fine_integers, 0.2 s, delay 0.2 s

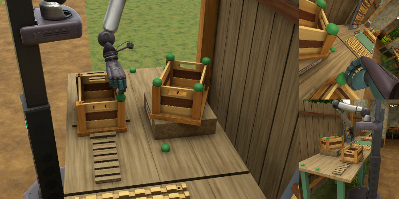R 249 -251 215, 0 0 -100, 0 -100 0, 0, tips 16 45 121, 23 56 124, 6 55 122, -10 40 64, -21 39 58. Base. Camera -212 -1546 977, 36 78 -51, 91 -42 1
24867,-25123,21494,-31402,34,9,0,1595,4457,12050,2284,5639,12378,591,5511,12247,-954,4002,6443,-2128,3913,5809,0,0,0

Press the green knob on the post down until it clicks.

24937,-24885,19093,-31440,34,149,1199,1483,3348,12443,2415,6099,12528,590,6038,12518,-965,4005,6555,-2120,3915,5940,-15,4,0
